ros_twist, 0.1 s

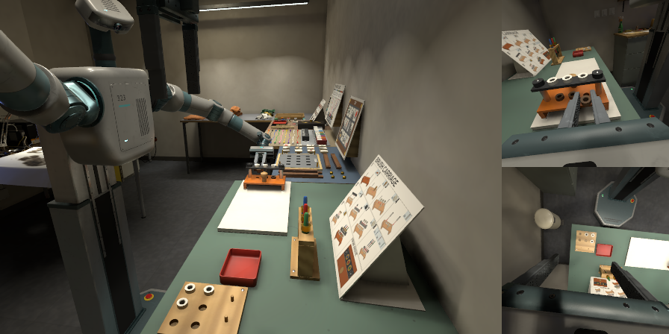R 463 -345 512, 0 0 -100, 0 100 0, 128. L 450 505 89, 4 -93 -36, -100 -4 0, 25. Base. Camera 698 -831 528, -20 93 -30, 98 20 -3

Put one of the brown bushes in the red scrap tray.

right_twist: {linear: {x: 0.000, y: 0.000, z: 0.000}, angular: {x: 0.00, y: 0.00, z: 0.00}}
right_gripper: {position: 0.128}
left_twist: {linear: {x: 0.003, y: -0.020, z: 0.203}, angular: {x: 0.13, y: -0.02, z: 0.01}}
left_gripper: {position: 0.000}
cmd_vel: {linear: {x: 0.000, y: 0.000}, angular: {z: 0.00}}
